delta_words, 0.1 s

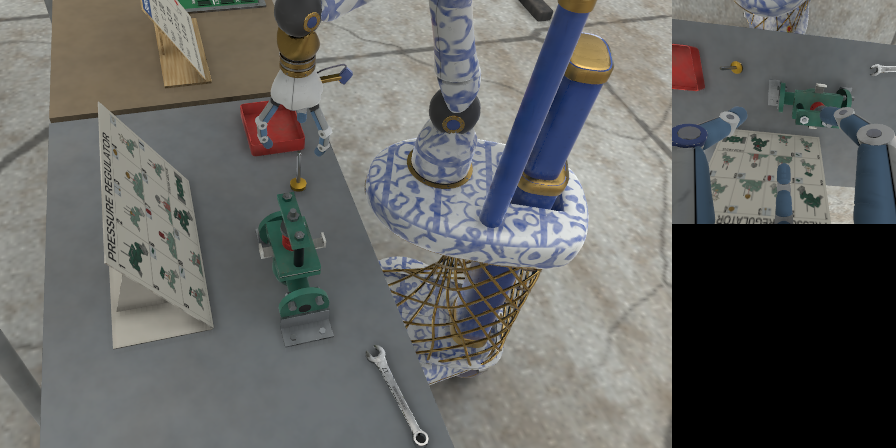R -24 741 851, 0 100 1, -14 1 -99, 92, tips 0 -55 147, 47 27 147, -46 26 147. Base. Camera 1063, 5 76 65, 100 -7 0

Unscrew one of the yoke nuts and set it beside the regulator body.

R left 7 down 29 near 37 tipaway 0 open 1t500500500i501500500m499501500 B500500500
